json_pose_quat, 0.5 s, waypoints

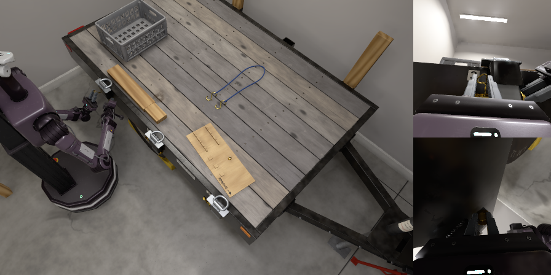R 468 80 640, 50 75 -43, -66 1 -75, 18. L 417 205 657, 66 1 75, 2 -100 0, 23. Base. Camera 120 -1176 2246, 35 33 -88, 73 -68 4
{"right": {"position": [0.468, 0.080, 0.640], "rotation": [0.533, -0.703, 0.470, 0.003], "gripper": 0.018}, "left": {"position": [0.417, 0.205, 0.657], "rotation": [0.008, -0.355, -0.003, -0.935], "gripper": 0.023}, "base": [0.000, 0.000, 0.000]}

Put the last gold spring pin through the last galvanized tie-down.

{"right": {"position": [0.468, 0.079, 0.640], "rotation": [0.535, -0.703, 0.470, 0.004], "gripper": 0.000}, "left": {"position": [0.430, 0.205, 0.660], "rotation": [-0.002, -0.357, -0.003, -0.934], "gripper": 0.000}}
